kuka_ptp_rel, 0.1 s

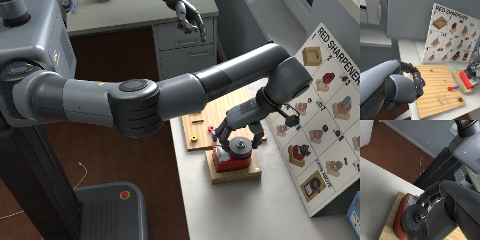R joints 90 55 -89 69 128 -110 -136, 566 -270 971, 1 -2 -100, -98 20 -2, 53, tips 17 11 124, 27 81 124, 6 81 124, -13 42 57. L joints 40 92 -40 117 -58 45 -134, 471 113 1066, -27 -77 -58, -94 7 35, 0, tips 35 -77 94, 29 -110 121, 6 -40 65, -13 -37 60. Torso joints 623. Base. Camera 389 -865 1690, 3 70 -71, 99 -12 -7

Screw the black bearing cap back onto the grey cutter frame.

R: PTP_REL {A1 0.12, A2 1.59, A3 -0.79, A4 -0.54, A5 3.91, A6 3.44, A7 7.21}
R: GRIP(38.3)
L: PTP_REL {A1 0.01, A2 -0.09, A3 -0.11, A4 0.05, A5 -0.21, A6 -0.10, A7 0.11}
SET_torso({t1 1.1})
